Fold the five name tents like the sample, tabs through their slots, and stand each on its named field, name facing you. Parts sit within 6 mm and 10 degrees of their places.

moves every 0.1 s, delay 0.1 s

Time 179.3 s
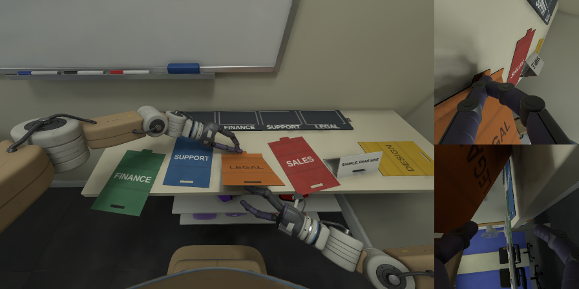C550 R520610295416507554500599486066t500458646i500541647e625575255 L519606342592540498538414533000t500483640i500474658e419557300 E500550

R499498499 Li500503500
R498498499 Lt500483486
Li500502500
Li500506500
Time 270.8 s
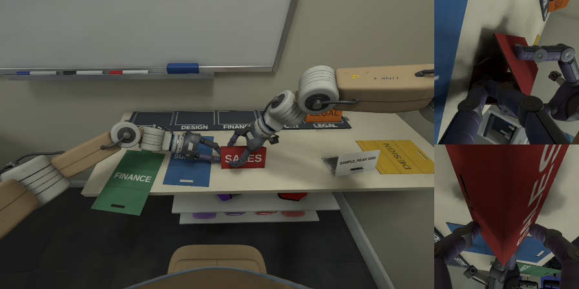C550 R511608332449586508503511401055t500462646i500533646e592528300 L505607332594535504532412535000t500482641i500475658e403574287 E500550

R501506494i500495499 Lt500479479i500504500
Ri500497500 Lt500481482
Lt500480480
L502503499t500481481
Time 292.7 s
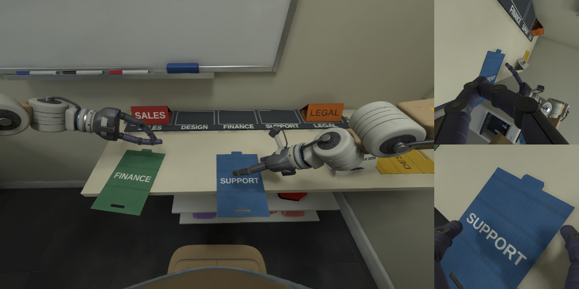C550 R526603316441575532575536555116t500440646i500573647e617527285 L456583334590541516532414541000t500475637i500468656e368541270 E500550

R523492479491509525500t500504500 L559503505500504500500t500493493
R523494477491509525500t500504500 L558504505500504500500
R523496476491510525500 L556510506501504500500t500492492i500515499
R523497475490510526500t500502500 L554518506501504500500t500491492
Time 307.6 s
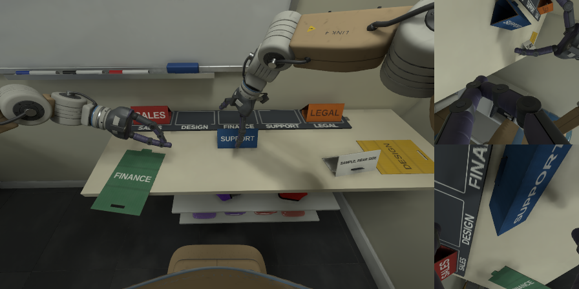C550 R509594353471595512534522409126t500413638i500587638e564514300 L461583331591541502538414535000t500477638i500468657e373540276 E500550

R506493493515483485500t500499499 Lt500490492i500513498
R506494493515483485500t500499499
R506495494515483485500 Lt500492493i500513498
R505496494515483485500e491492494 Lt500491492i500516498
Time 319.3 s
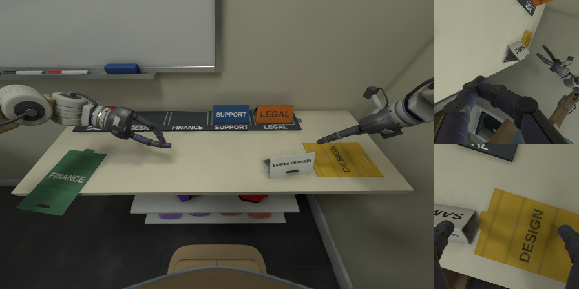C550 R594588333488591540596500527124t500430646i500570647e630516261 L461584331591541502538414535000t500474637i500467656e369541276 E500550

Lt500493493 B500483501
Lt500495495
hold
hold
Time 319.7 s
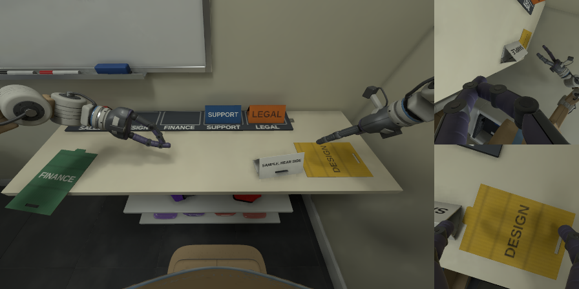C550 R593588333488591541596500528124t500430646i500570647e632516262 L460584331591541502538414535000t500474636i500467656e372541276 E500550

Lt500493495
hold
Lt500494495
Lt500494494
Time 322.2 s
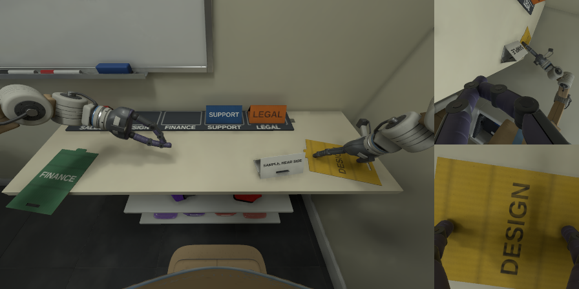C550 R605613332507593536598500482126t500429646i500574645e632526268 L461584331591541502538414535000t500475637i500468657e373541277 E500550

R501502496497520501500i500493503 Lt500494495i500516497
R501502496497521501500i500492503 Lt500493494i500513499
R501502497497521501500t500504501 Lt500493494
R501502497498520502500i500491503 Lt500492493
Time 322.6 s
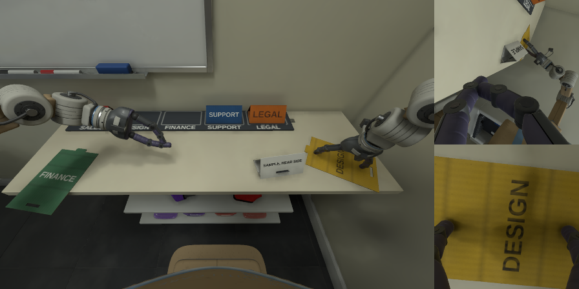C550 R606613331515594530589500455126t500429646i500573646e627524274 L461584331591541502538414535000t500475637i500468656e373541277 E500550

R502502496498520502500 Lt500494495
R502502495498520502500i500490503 Li500518498
R501502494498521502500i500490503e489495511 Li500515499
R501502493499521502500i500489503 Li500514499
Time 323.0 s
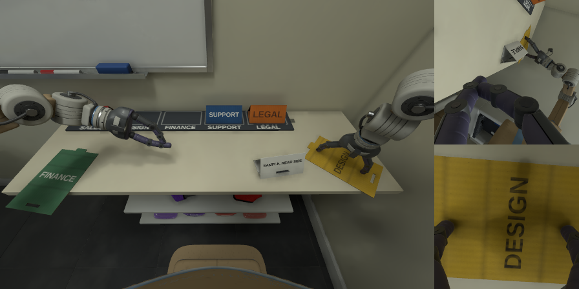C550 R606613330521595522573500432126t500429646i500573646e623524278 L461584331591541502538414535000t500475637i500467656e373541276 E500550

R499502494499520502500 Lt500493494
R497502494499521503500i500489503 Lt500492493i500517497
R494502494499521503500 Lt500494495i500514498
R494502493500521503500 Lt500493494i500517498
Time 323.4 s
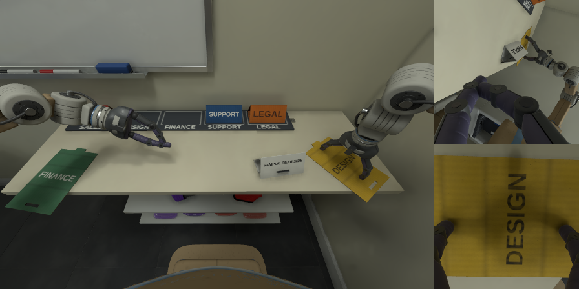C550 R606613327523596513551499414125t500429646i500571646e620522282 L461583331591541502538414535000t500475637i500468656e373540276 E500550

R493503493500520503500i500490503 Li500513500
R493503493500520503500e492498507 Lt500493494
R493502493500521503500e491496507
R493503494501521503500e492497506 Li500517498
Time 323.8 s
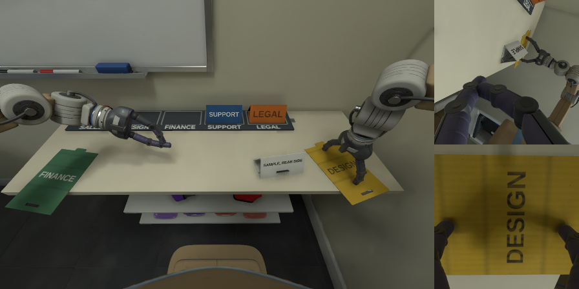C550 R603613325523597505525499403124t500429646i500570646e617522285 L461583331591541502538414535000t500474637i500467657e373540276 E500550

R494503494501517502500e495499504 Lt500494494i500515499
R497503496501510502500 Li500517498
Lt500494495
Li500514498
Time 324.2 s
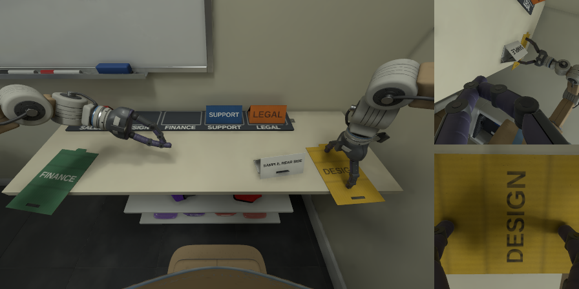C550 R601613323521598500504499400124t500429646i500570646e615520286 L461584331591541502538414535000t500475637i500468657e373541277 E500550

Lt500493494
R497503498501503500500 Li500513499
R492503498501506500500 Lt500492493
R487503497501508501500e490497507 Lt500494494i500513500
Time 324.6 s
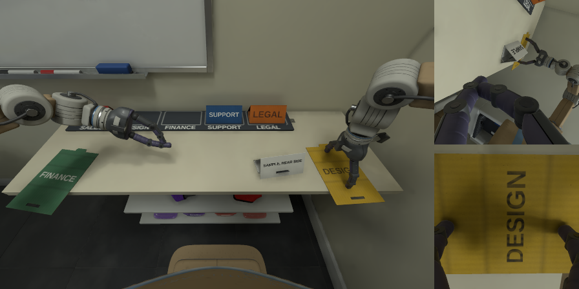C550 R600613323521598500503499400124t500429646i500570647e614520286 L461584331591541502538414535000t500475637i500468656e373541277 E500550

R484503497501508501500e488496508 Li500518498
R487499497501507500500t500501501i500494503e490495506 Lt500494495i500515499
R493490498t500500502e496494501 Lt500494495
R498477499i500495503e499485496 Lt500493494i500516498
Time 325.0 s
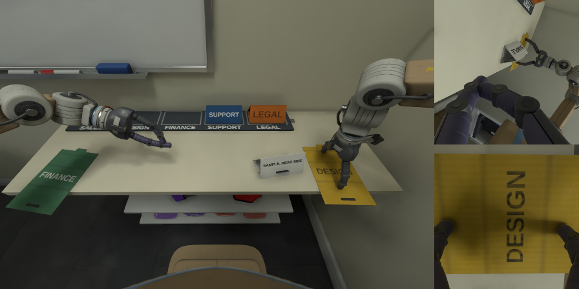C550 R595613322521598497493499400124t500429646i500569647e610518289 L461584331591541502538414535000t500475637i500468656e373541276 E500550

R500463499t500499500i500503500e498473492 Lt500492493i500513498
R497462497505498503500t500509499i500495498e506474485
R490476495512492507500i500495497 Lt500494495i500513499
R486488494518487511500t500510499i500494498 Lt500494495
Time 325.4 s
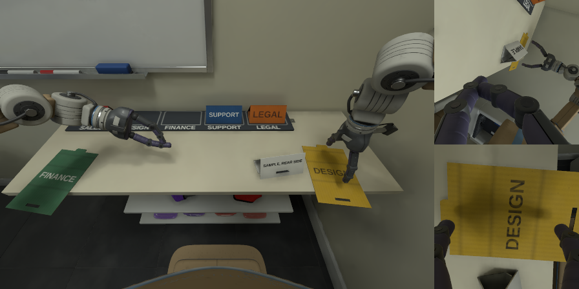C550 R594601322519598502493503400118t500431647i500565649e612509284 L461584331591541502538414535000t500474636i500468656e373541276 E500550

R484491494522486513500t500508499i500492499
R483492494522486513500t500507499i500490499 Lt500493494
R482492494522486513500t500506500i500489500
R482493495522486513500t500506500i500489500e533540455 Li500518497
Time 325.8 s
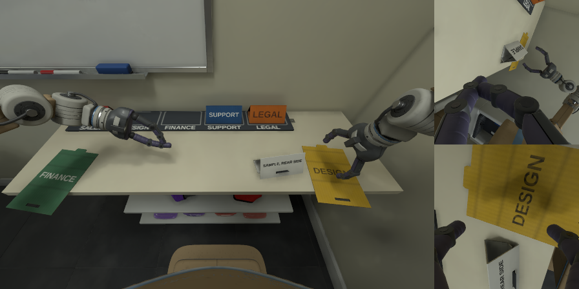C550 R586597321499595533510533406094t500444646i500554647e628513268 L461584331591541502538414535000t500475637i500467656e372541276 E500550

R483494496521486513500t500507500i500488500 Lt500492494i500514498
R484494498521485513500t500507500i500488500 Lt500493494
R483493500522485513500t500507500i500488500 Lt500494495i500513499
R483493498523486513500t500507500i500488500 Lt500494495
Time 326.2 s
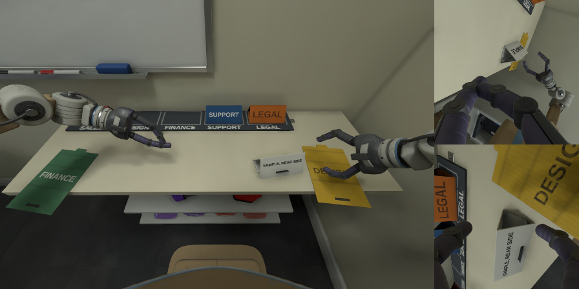C550 R578594320473578557519562424072t500452646i500541647e640530248 L461584331591541502538414535000t500474636i500467656e372541277 E500550

R484493492522486513500t500508500i500495500 Lt500495495i500514500
R485494489522485514500t500509500i500495500e500514463
R486494491523485514500t500512500i500496500e500502483
R489495492523486513500t500501500e501497504 Li500517498
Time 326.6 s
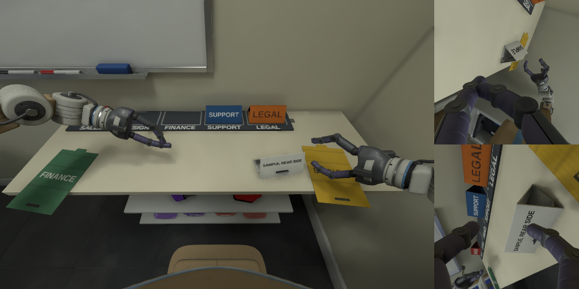C550 R570590318447549569518586452053t500462646i500531647e642540228 L461584331591541502538414535000t500475637i500467657e372541277 E500550

R492497490523486513500t500504499i500490498e501499519 Lt500494495
R498500484522486513500t500502500i500498500 Lt500492494i500514498
R509504474521487512500t500507499i500495499 Lt500492493
R522508464515490509500t500501500i500503500 Li500513499
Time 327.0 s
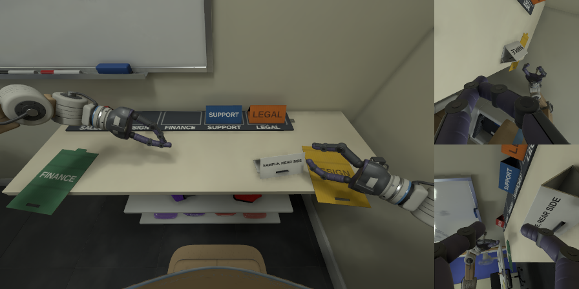C550 R566588314427515567507599486039t500468646i500524646e642540232 L461584331591541502538414535000t500475637i500468656e372541277 E500550

R533512457508494504500t500502500i500504500 Lt500493493i500514500
R539514456e500497492 Lt500495495e500500501
R543515456 Li500515499
R533512465500499501500 Lt500492493i500516498
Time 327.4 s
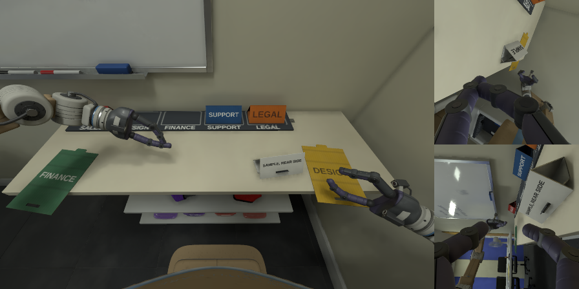C550 R580592298422501562501600500039t500471646i500527646e642539229 L461584331591541502538414535000t500475637i500467657e372541277 E500550

R516507480 Lt500490491
Lt500492494i500516497
Lt500492494i500514498
Lt500494496
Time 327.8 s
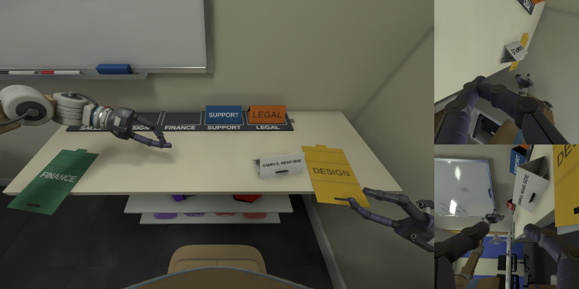C550 R589596289421500562500600500040t500472646i500528646e641541230 L461584331591541502538414535000t500474636i500468656e372541277 E500550

R499499498 Lt500494495
R499501498t500504500i500496500 Lt500493493i500514499
R493514497500503500500 Lt500495495
R486529496500506500500t500504500e494532525 Lt500495495i500514500
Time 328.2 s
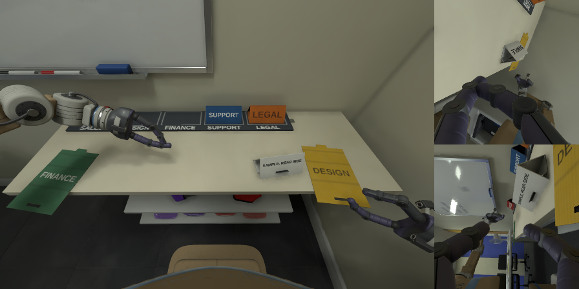C550 R589596289421500561500600500038t500472646i500527646e641541231 L461584331591541502538414535000t500474636i500467656e372541277 E500550

R486536495500506500500t500504500i500496500e490542521
R489537496500506500500t500501500i500498500e488543508 Li500514499
R493530504t500506498i500490497e490534500 Li500515498
R496521513t500502500i500498500e493521499 Lt500494495i500517498
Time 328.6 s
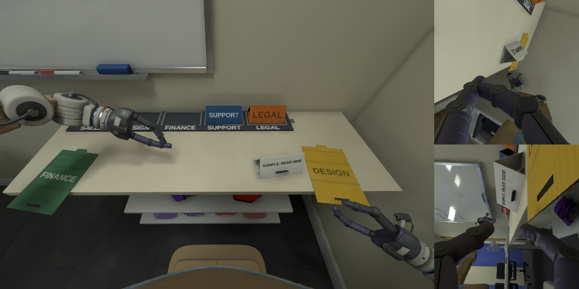C550 R584611287426500568500600500029t500477646i500523646e638558239 L461584331591541502538414535000t500475637i500467657e372541277 E500550

R497511518t500507498i500490497e496510502 Li500517497
R497504518t500500501i500500501e498503503 Li500513499
R498500512t500497501i500503502
hold
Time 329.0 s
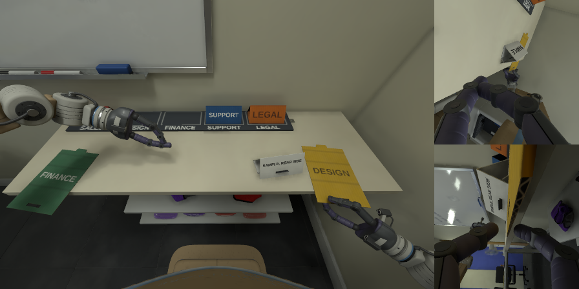C550 R582617295427499568500600500016t500483644i500515644e635564239 L461584331591541502538414535000t500475637i500468656e372541277 E500550

Lt500494494i500514500
Rt500504500i500496500
Ri500495500
Rt500504500i500495500 Li500516498
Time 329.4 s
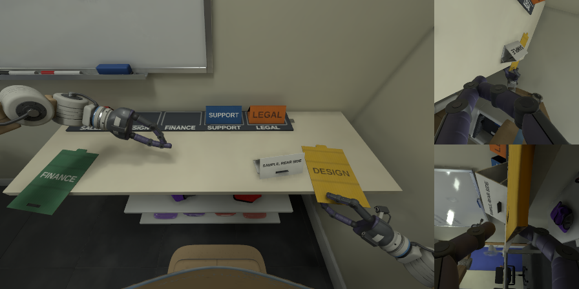C550 R582617296427500569500600500024t500479646i500520647e636563239 L461584331591541502538414535000t500475637i500467657e372541277 E500550

Rt500504500i500495500 Lt500492493i500515498
Rt500504500i500495500 Lt500490491i500515498
Rt500504500i500495500 Lt500492494i500513498
Rt500504500i500495500 Lt500492494i500517497
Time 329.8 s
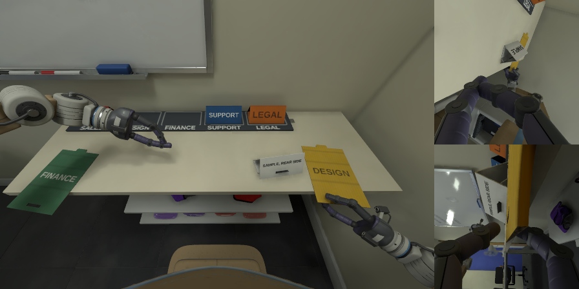C550 R582617296427500569500600500011t500485646i500513647e636563239 L461584331591541502538414535000t500475637i500468656e372541277 E500550

Rt500504500i500495500 Lt500493495i500514498
Rt500504500i500495500 Lt500491492i500514499
Rt500504500i500495500 Lt500494494
R500497499t500504500 Li500514500
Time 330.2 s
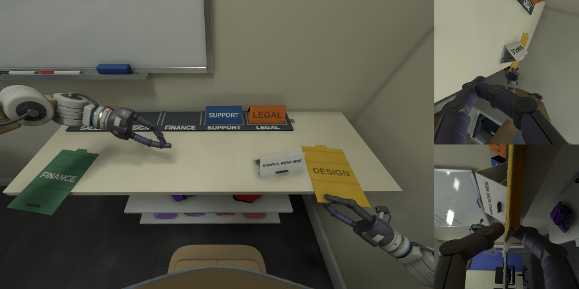C550 R582617296427500569500600500001t500490646i500508647e636563239 L461584331591541502538414535000t500473636i500467656e372541277 E500550

R499484500503500500500t500502499i500494497
R499468500506500500500t500508496i500485492 Li500519498
R498460502506499499500t500514493i500478487 Li500515498
R496458504505497499500t500515492i500477487 Lt500494495i500517497
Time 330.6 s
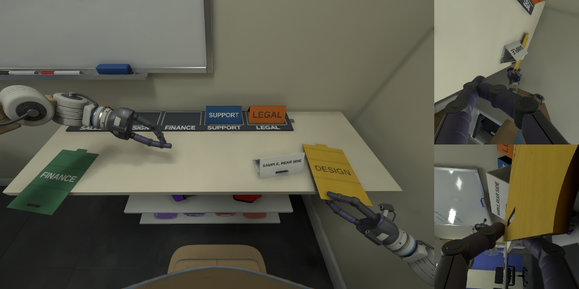C550 R582611296427497569500600504000t500491646i500506647e637559238 L461584331591541502538414535000t500474637i500467657e372541277 E500550

R494458506503496500500t500516492 Li500513498
R494460507501496500500t500515492 Lt500492494i500513499
R495474504500497500500 Lt500491492
R498490500 Lt500494494
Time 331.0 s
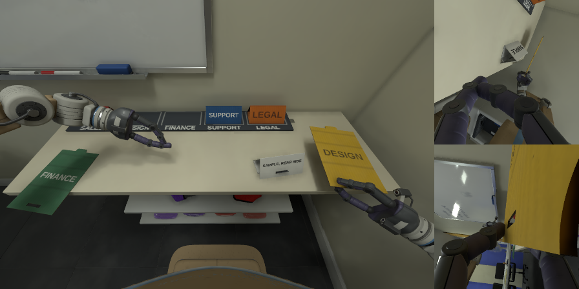C550 R580593299425495565501600508000t500492645i500505646e641544234 L461584331591541502538414535000t500474636i500468656e372541277 E500550

hold
hold
Lt500494495
R499498499
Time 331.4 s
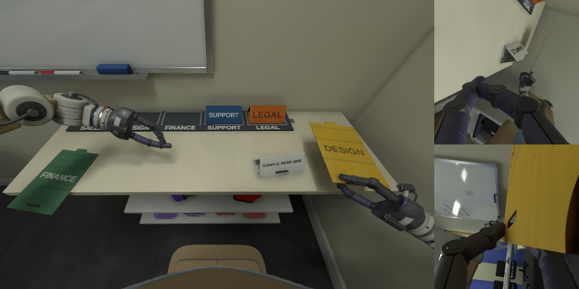C550 R580591299424495564501600508000t500492645i500505646e641542233 L461584331591541502538414535000t500474636i500467656e372541277 E500550

B500502500
Lt500494495 B500508500
Lt500493494 B500516500
Lt500491492i500514498 B500525500
